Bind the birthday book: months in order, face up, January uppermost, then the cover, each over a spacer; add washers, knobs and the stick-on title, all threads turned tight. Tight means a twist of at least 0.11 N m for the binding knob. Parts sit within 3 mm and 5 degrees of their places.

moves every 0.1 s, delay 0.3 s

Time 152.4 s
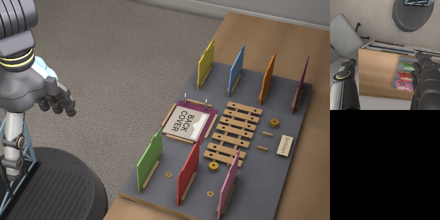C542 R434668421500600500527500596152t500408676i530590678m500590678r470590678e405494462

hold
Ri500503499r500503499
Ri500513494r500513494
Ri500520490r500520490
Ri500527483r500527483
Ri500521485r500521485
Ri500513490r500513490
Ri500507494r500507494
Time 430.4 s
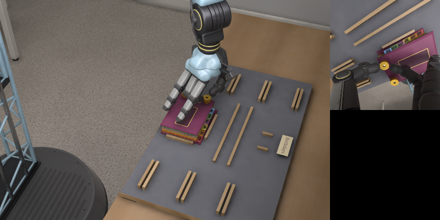C542 R524732524501600501425501434024t500475658i530620661m500523660r470622660e493557558

R500500500500445500500
R501499500500445499500
R500499500500445499500
R500500500500445500500
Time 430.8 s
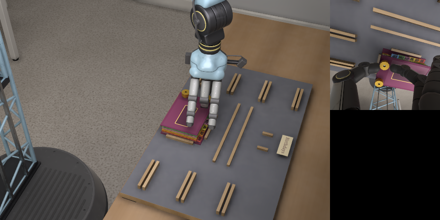C542 R524733524501600501491501400024t500475658i530624658m500523660r470624657e493554547

R500500500499445500500
R500500501499445500500
R500500500500445500500
R500500500500445500500
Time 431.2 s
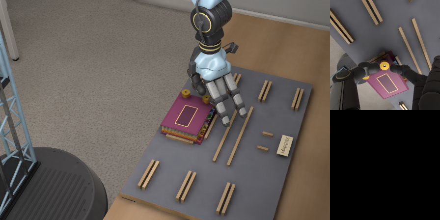C542 R525732524501600501556500417024t500475658i530625657m500523660r470625657e492552537

R500500500500446500500
R499500501500446500500
R499500501500445500500
R499500499500445499500
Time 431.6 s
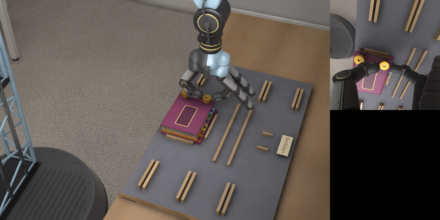C542 R525732525501600501600499491024t500475658i530625657m500523660r470625657e492552530

R500500499499445499500
R500500500499445500500
R499500501499445500500
R499500500500445500500e497502484
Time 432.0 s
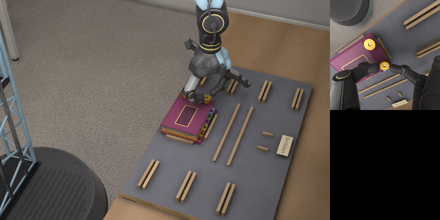C542 R525732525501600501583499556024t500475658i530625657m500523660r470625657e491552524

R499500499500445500500
R499499499500446500500
R500500500500452500500
R500500499500461500500t500502500m500498500
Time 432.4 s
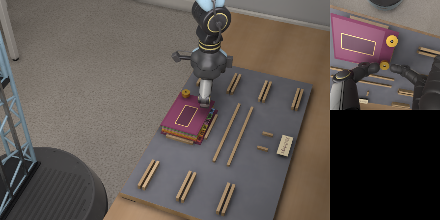C542 R525732525501600501509499600024t500475658i530625657m500523660r470625657e490552518

R500500500500477500500t500505500m500495500
hold
Rt500504500m500495500
Rt500499500m500499500
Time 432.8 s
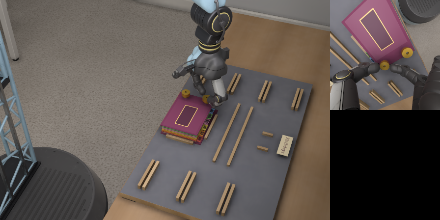C542 R525732525501600501449500586024t500475658i530625657m500523660r470625657e488554510

R500500500500500500500t500501498i500498502m500497498r500496503
Ri500495504r500493506
Rt500502499i500494505m500496499r500493506
R500500500500509500500i500495504r500493505
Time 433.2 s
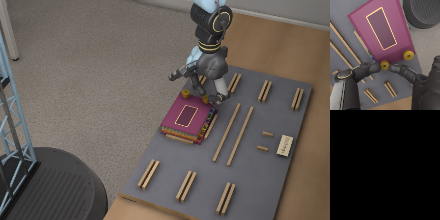C542 R525732525501600501438500578018t500478659i530625657m500519661r470625657e487554508

R500500500500525500500i500493505r500493505
R500500500500538500500r500494504
R501500500500543500500i500494504m500496498
R501500500500534500500
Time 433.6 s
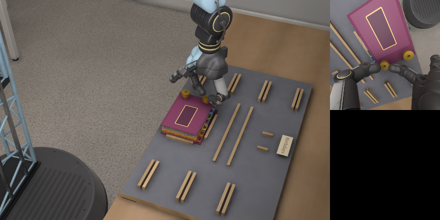C542 R524732525501600501441500580018t500478658i530619662m500519660r470617663e488554509

R501500500500517500500
Rt500502499i500498501r500499501
R499500500500500500500
hold
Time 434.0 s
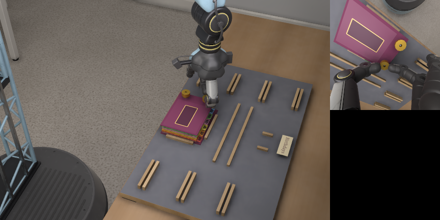C542 R525732525501600501489499599016t500478658i530612667m500518660r470611667e489553515

Rt500503499i500501500m500495498r500501500
Rt500506497i500500501m500490495r500499500
R500500500500501500500t500510495i500496503m500484492r500496502
R500500500500507500500t500511494i500493504m500483490r500494504
R500500500500514500500i500494504m500482490r500492505
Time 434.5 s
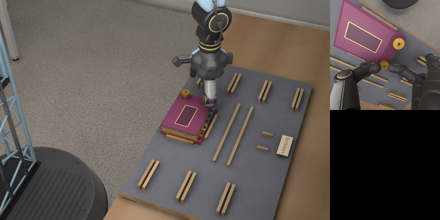C542 R525732525501600501493499600016t500478658i530611667m500518660r470612667e489553516

R500500500500519500500i500493504r500492505
R500500500500522500500i500493503
R500500499500524500500i500496502r500495502
R500500500501524500500i500496502
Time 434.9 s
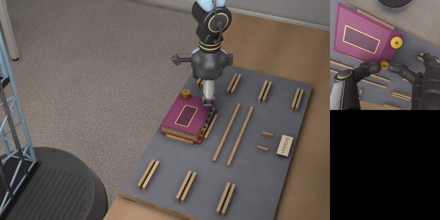C542 R525732525501600501505499600016t500478658i530605672m500518660r470604672e489552517

R501500500501524500500i500495502r500497501
R501500500500524500500i500496502r500497501
R500500500500522500500
R500500500500518500500
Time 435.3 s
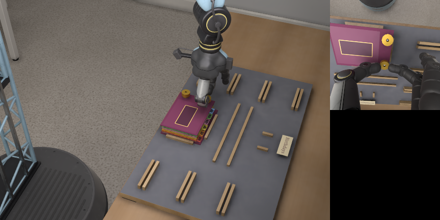C542 R525732525501600501537499593017t500478658i530598675m500518660r470597675e490552520

R500500500500511500500
R500500500500505500500
hold
hold
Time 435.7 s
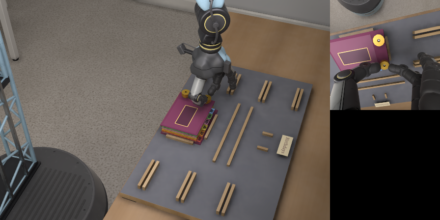C542 R525732525501600501559499581017t500477659i530595676m500518661r470595676e490552522

R500500500500505500500
R500500500500509500500
R500500500500513500500
R500500500500515500500
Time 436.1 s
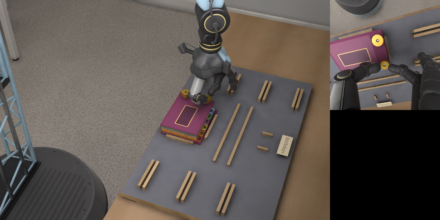C542 R525732525501600501562499578017t500477659i530595676m500518661r470595676e490552523

R500500500500514500500
R500500500500512500500t500509495m500486493
Rt500503499m500495498
R500500500500503500500t500499500m500501500
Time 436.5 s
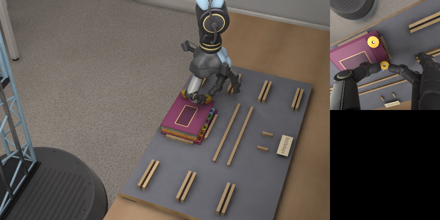C542 R525732525501600500575499566017t500477659i530595676m500518660r470595676e491552524

hold
R500500500500501500500t500498500m500502500
Ri500502499m500503500r500502499
Rt500496500i500515492m500506500r500514492
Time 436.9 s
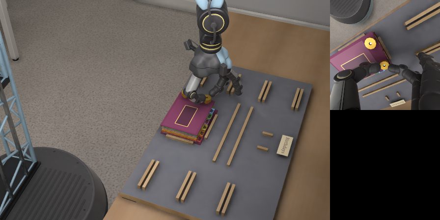C542 R525732525501600500581499559017t500477659i530595676m500518660r470595676e491552525

Ri500520488r500520489
Rt500498500i500520487r500518489
Rt500500499i500514489r500513491
R501496499i500510492r500511492
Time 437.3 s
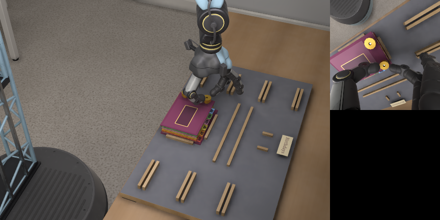C542 R525732525501600500581499558024t500475659i530604672m500522660r470603672e491552525

R502489498500501500500r500508494
R507487495500504500500t500498500i500504497m500502499
R514491489501508500500r500501499
R522498482501513500500
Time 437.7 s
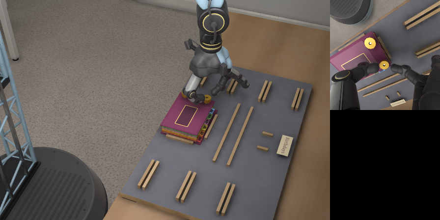C542 R525732525501600500581499559027t500474658i530621660m500524661r470620661e491552525

R529501477500517500500
R534501475499519500500r500503497
R536500474499519500500
R536501473500520500500
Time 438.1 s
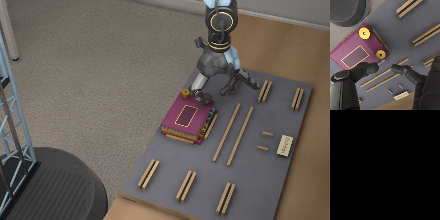C542 R531728521501600501587499550030t500472658i530625657m500526660r470623659e490550522

R536500472500520500500
R536501472500520500500
R536500473499520499500
R536501473499520499500
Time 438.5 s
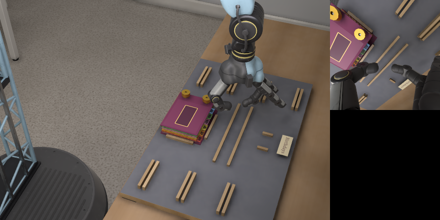C542 R547729509500600500598500521031t500472658i530625657m500526660r470622659e491557520

R536500472500520499500
R535501473500519499500
R534501473500519499500
R530505478499516499500
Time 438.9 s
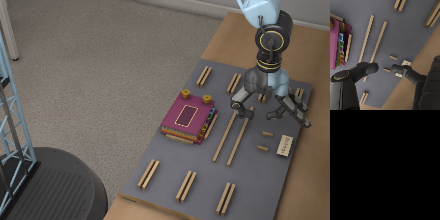C542 R560729499500600500600500496031t500472658i530625657m500526660r470622659e493567519

R524512482499513499500
R515519490500508499500
R507521495500504499500
R502516498
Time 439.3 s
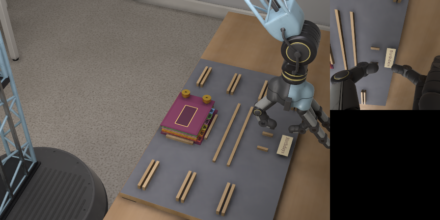C542 R575730488500600500595500468031t500472658i530625657m500526660r470622659e493582516

R500509500
R500502500
hold
hold
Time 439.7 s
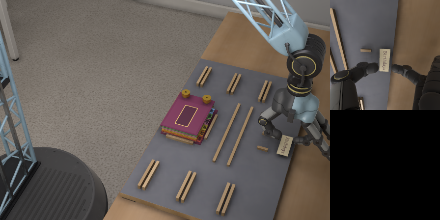C542 R577737486500600500593500462031t500472658i530625657m500526660r470622659e492595515

R499507501
R500513501
R499515501
R501510500
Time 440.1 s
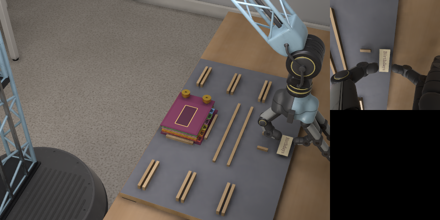C542 R578738486500600500593500463031t500472658i530625657m500526660r470622659e492595515

R499506500
hold
hold
Rt500502500m500499500r500502498
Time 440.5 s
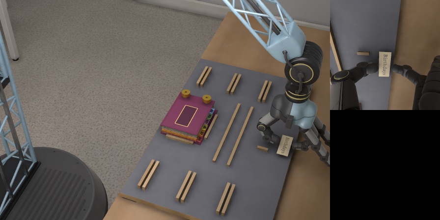C542 R577743486500600500593500463031t500472658i530625657m500526660r470622659e491601515

Rt500505500m500495500
hold
Rt500501500m500499500r500503497
Rt500501499i500498501m500498499r500502498
Rt500499500i500499500m500499500r500503497
Rt500499500i500501499m500500501
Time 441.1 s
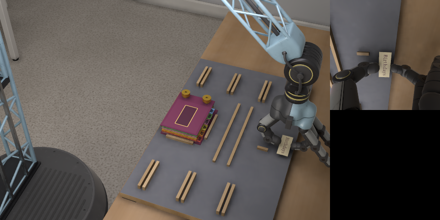C542 R577743486500600500593499463024t500475658i530625657m500523660r470621660e491601515

Rt500501500i500499501m500498500r500502498
Rt500501500i500501499m500499500r500504496
Ri500500501
Rt500502499i500496503m500498499r500502498
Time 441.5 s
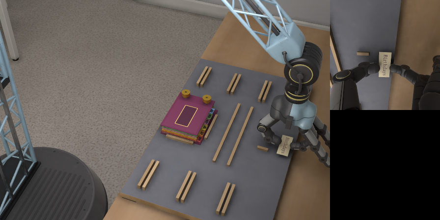C542 R577743486501600500593499463023t500475658i530624657m500522660r470620661e491601515

Rt500501500i500501499m500499500r500505495
Ri500498502m500498499r500503497
Ri500503498m500501501r500503497
hold
Rr500503497
Rr500505496
R500497500
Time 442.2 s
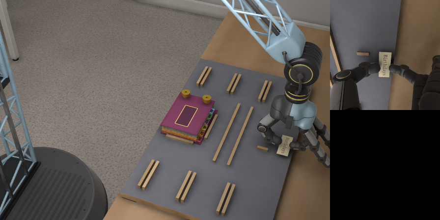C542 R577743486501600500593499463020t500476658i530623658m500520659r470617663e491601515

R500491500m500501501
R495487502r500505495
R485487505500500499500r500504496
R472489509r500504496
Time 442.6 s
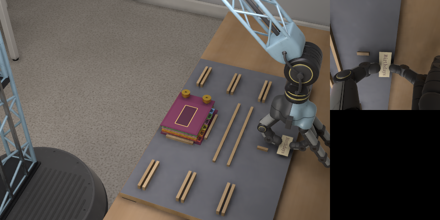C542 R577743486500600500593499463020t500477657i530625657m500520660r470619662e491601515

R463491513501500500500r500503497
R457492515502500500500t500500501
R452493517
R448492517502501500500r500503497
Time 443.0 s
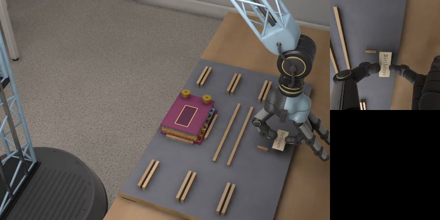C542 R572738488502600500593498463020t500477657i530625657m500520660r470620661e493587515

R445491519m500501500r500503497
R445491518502501501500r500503497
R446492518503500501500r500507494
R446492518503500501500
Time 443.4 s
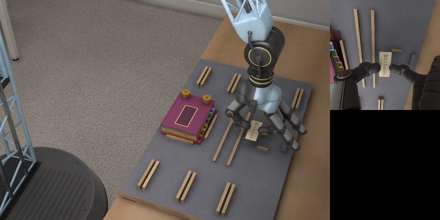C542 R553735495503600502593498463020t500477658i530625657m500520660r470619662e492568515

R446492518r500508493
R448492518502500500500m500501500r500503497
R455495516502500500500m500501500
R465498511m500500501
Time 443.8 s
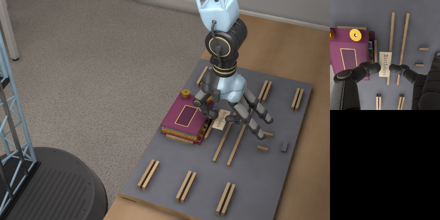C542 R534732501503600504592498462020t500477658i530625657m500520660r470620661e488554511

R479507507502500501500m500500501
R490511504m500500501
R496509501m500500499
hold
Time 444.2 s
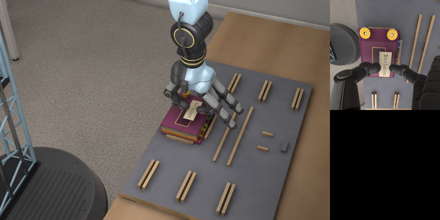C542 R512729508504600506592499462020t500477658i530625657m500521660r470625657e485547506

R500500500
hold
hold
hold
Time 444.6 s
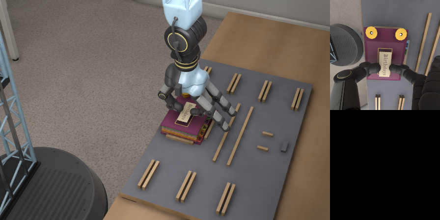C542 R510732509503600507592500462020t500477658i530625657m500520660r470625657e485549504

R500504501
R500507501
R500509501
R500507500
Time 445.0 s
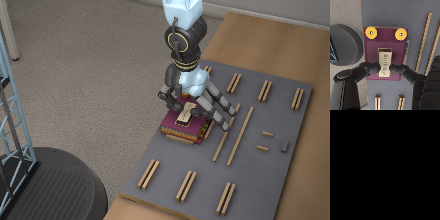C542 R510732509503600507592500462020t500477658i530625657m500520660r470625657e485549504

R499506500
R500505500500500501500
R500503500498500502500m500500501
R500502501495500502500
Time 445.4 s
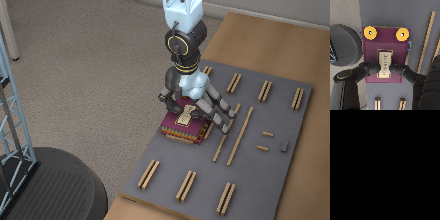C542 R510735509503600507592500462020t500477658i530625657m500520660r470625657e486552504

R500502501493500503500
R500502501492500503500
R501502501492500503500
R500501501493500503500t500498500m500502501
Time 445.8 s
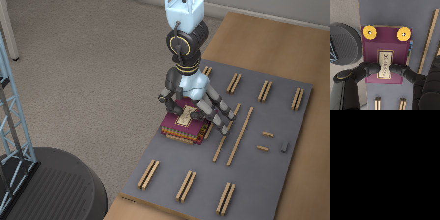C542 R510736509501600504592501462020t500477658i530625657m500521660r470625657e487553509

Rt500494500m500506501
Rt500494500m500507501
R500501499t500494501m500507502
Rt500494501m500506502
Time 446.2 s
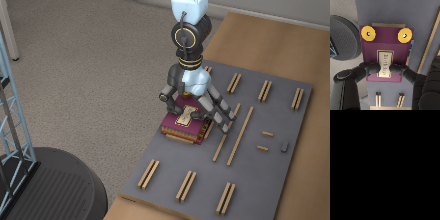C542 R510736509497600495592500462020t500477658i530625657m500520660r470625657e491553526

Rm500505502
Rt500496501m500506502
R500499500t500496501m500508502
R500497500t500496501
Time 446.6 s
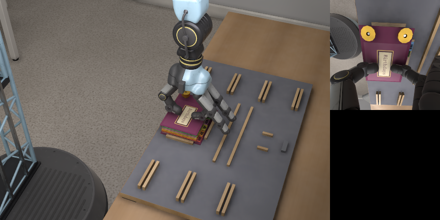C542 R510736509497600493592501462028t500473657i530625657m500524659r470625657e492554528

R501497500t500499501m500506502
Rt500502500m500501501
Rm500497500
Rm500496499
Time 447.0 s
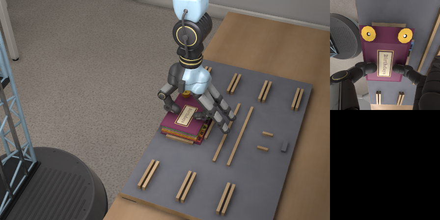C542 R510736509497600493592500462039t500468658i530625657m500530660r470625657e492553529

Rm500496499
R498500498t500503500m500496499
R497499494502501499500t500506500m500494499
R495499490503501498500t500509500m500491500
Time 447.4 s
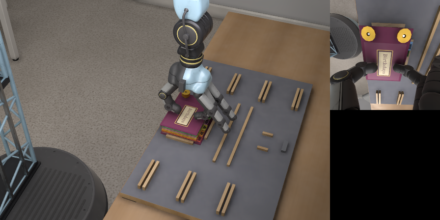C542 R510735509497600493592501462037t500470658i530625657m500530661r470625657e492553529

R494499487503500497500t500509500m500495500
R494500488503500498500t500502500m500495500
R496499490503500498500t500501500m500496500
R497499492t500502500
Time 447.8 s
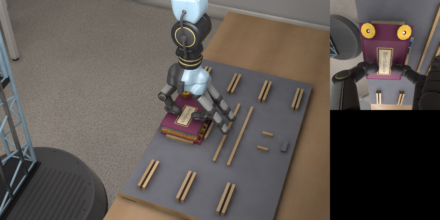C542 R509735507498600495592500461025t500474658i530625657m500523660r470625657e491552523

Rt500499499m500499499
R499501499t500502498i500499501m500495498r500497502
R500505501t500501499i500500499m500499500r500500501
R500507501i500500499m500499500
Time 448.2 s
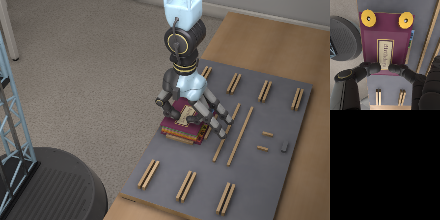C542 R507735504500600498592499461017t500478659i530625657m500518660r470625657e488551513

R501506504t500503499i500498501m500497499r500497503
R503504507t500501501i500505496m500502501r500501499
R505503511501500500500t500501502i500505496
R506503512m500504503
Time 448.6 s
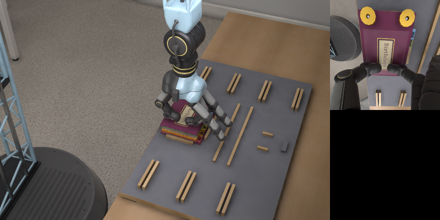C542 R507736503500600499592499461013t500480657i530622660m500516659r470624657e488553512

R506503512i500503497m500504503r500501499
R506503513t500499503m500504503
R506504514m500504503
R505504513t500498503
